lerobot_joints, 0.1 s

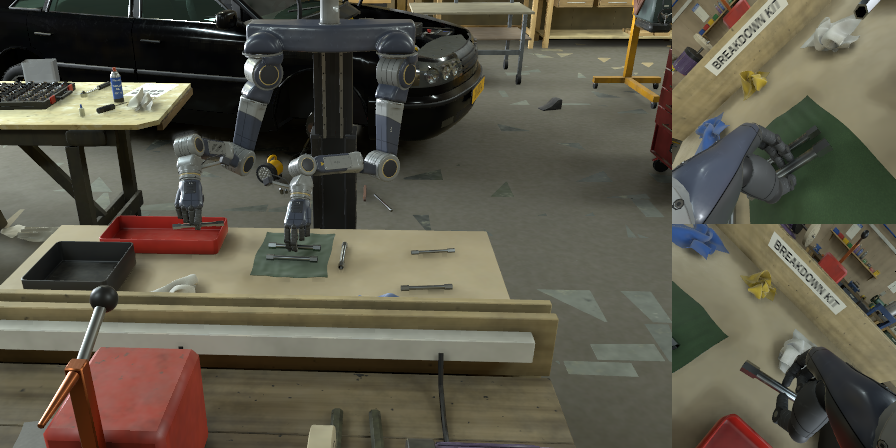R joints 62 23 -39 94 32 -79 -27, 488 -357 933, 0 0 -100, 99 17 0, 3, tips 17 33 107, 18 58 108, 6 45 63, -10 43 56, -22 42 51. L joints -37 18 -17 80 -24 -74 53, 429 -93 852, 0 0 -100, -100 6 0, 14, tips 14 -30 124, 24 -60 125, 6 -60 125, -10 -43 56, -22 -42 51. Torso joints 674. Base. Camera 2168 138 1744, -90 -5 -43, -5 100 -1
{"right_j1.pos": 61.8, "right_j2.pos": 22.9, "right_j3.pos": -39.3, "right_j4.pos": 94.5, "right_j5.pos": 32.5, "right_j6.pos": -78.6, "right_j7.pos": -27.3, "right_grip.pos": 4, "right_thumb_x.pos": 17.3, "right_thumb_y.pos": 33.1, "right_thumb_z.pos": 106.7, "right_index_x.pos": 18.3, "right_index_y.pos": 57.8, "right_index_z.pos": 107.9, "right_middle_x.pos": 6.4, "right_middle_y.pos": 45.1, "right_middle_z.pos": 63.0, "right_ring_x.pos": -10.5, "right_ring_y.pos": 43.0, "right_ring_z.pos": 55.9, "right_little_x.pos": -21.9, "right_little_y.pos": 41.5, "right_little_z.pos": 50.9, "left_j1.pos": -37.4, "left_j2.pos": 17.8, "left_j3.pos": -16.8, "left_j4.pos": 80.1, "left_j5.pos": -24.0, "left_j6.pos": -73.5, "left_j7.pos": 53.1, "left_grip.pos": 15, "left_thumb_x.pos": 14.2, "left_thumb_y.pos": -30.3, "left_thumb_z.pos": 124.4, "left_index_x.pos": 24.1, "left_index_y.pos": -59.7, "left_index_z.pos": 124.9, "left_middle_x.pos": 5.6, "left_middle_y.pos": -59.7, "left_middle_z.pos": 125.4, "left_ring_x.pos": -10.0, "left_ring_y.pos": -43.0, "left_ring_z.pos": 55.8, "left_little_x.pos": -21.7, "left_little_y.pos": -41.6, "left_little_z.pos": 51.0, "t1.pos": 673.7, "forward.pos": 0.0, "left.pos": 0.0, "turn_left.pos": 0.0}

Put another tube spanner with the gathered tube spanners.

{"right_j1.pos": 61.8, "right_j2.pos": 22.9, "right_j3.pos": -39.3, "right_j4.pos": 94.5, "right_j5.pos": 32.4, "right_j6.pos": -78.7, "right_j7.pos": -27.3, "right_grip.pos": 0, "right_thumb_x.pos": 17.0, "right_thumb_y.pos": 39.1, "right_thumb_z.pos": 103.6, "right_index_x.pos": 19.3, "right_index_y.pos": 50.9, "right_index_z.pos": 104.2, "right_middle_x.pos": 6.4, "right_middle_y.pos": 44.4, "right_middle_z.pos": 62.8, "right_ring_x.pos": -10.2, "right_ring_y.pos": 42.4, "right_ring_z.pos": 56.0, "right_little_x.pos": -21.2, "right_little_y.pos": 40.6, "right_little_z.pos": 51.6, "left_j1.pos": -37.2, "left_j2.pos": 17.6, "left_j3.pos": -16.7, "left_j4.pos": 80.4, "left_j5.pos": -23.9, "left_j6.pos": -73.5, "left_j7.pos": 52.8, "left_grip.pos": 1, "left_thumb_x.pos": 16.0, "left_thumb_y.pos": -49.0, "left_thumb_z.pos": 118.5, "left_index_x.pos": 22.9, "left_index_y.pos": -52.9, "left_index_z.pos": 122.7, "left_middle_x.pos": 5.8, "left_middle_y.pos": -51.6, "left_middle_z.pos": 122.2, "left_ring_x.pos": -10.1, "left_ring_y.pos": -43.2, "left_ring_z.pos": 55.5, "left_little_x.pos": -21.1, "left_little_y.pos": -40.7, "left_little_z.pos": 51.9, "t1.pos": 673.7, "forward.pos": 0.0, "left.pos": 0.2, "turn_left.pos": 0.0}
